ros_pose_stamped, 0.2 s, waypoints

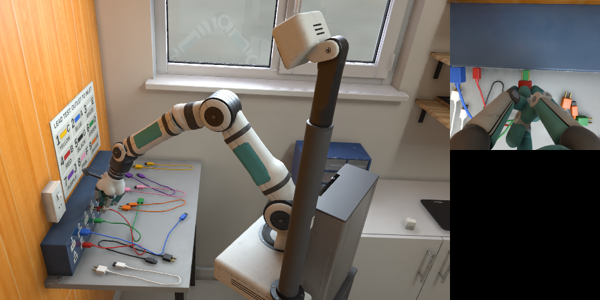R 682 225 102, 29 29 -91, -20 -91 -35, 17, tips 0 24 109, -23 9 81, 12 11 144, 4 -7 128, -16 -8 145. Base. Camera -285 824 944, 51 -71 -48, -80 -60 5
pose: {position: {x: 0.6820, y: 0.2251, z: 0.1024}, orientation: {x: -0.970, y: 0.123, z: -0.128, w: 0.166}}
gripper: {position: 0.0168}
thumb: {thumb_x: 0.0000, thumb_y: 0.0239, thumb_z: 0.1089}
index: {index_x: -0.0226, index_y: 0.0092, index_z: 0.0813}
middle: {middle_x: 0.0122, middle_y: 0.0115, middle_z: 0.1444}
ring: {ring_x: 0.0042, ring_y: -0.0075, ring_z: 0.1285}
little: {little_x: -0.0160, little_y: -0.0076, little_z: 0.1449}
base: {forward: 0.0000, left: 0.0000, turn_left: 0.000}

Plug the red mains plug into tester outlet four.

pose: {position: {x: 0.6852, y: 0.2275, z: 0.1024}, orientation: {x: -0.970, y: 0.127, z: -0.130, w: 0.161}}
gripper: {position: 0.0144}
thumb: {thumb_x: 0.0000, thumb_y: 0.0282, thumb_z: 0.1004}
index: {index_x: -0.0195, index_y: 0.0069, index_z: 0.0936}
middle: {middle_x: -0.0044, middle_y: -0.0017, middle_z: 0.1318}
ring: {ring_x: 0.0088, ring_y: -0.0111, ring_z: 0.1222}
little: {little_x: 0.0023, little_y: 0.0039, little_z: 0.1320}
base: {forward: 0.0002, left: 0.0002, turn_left: 0.000}
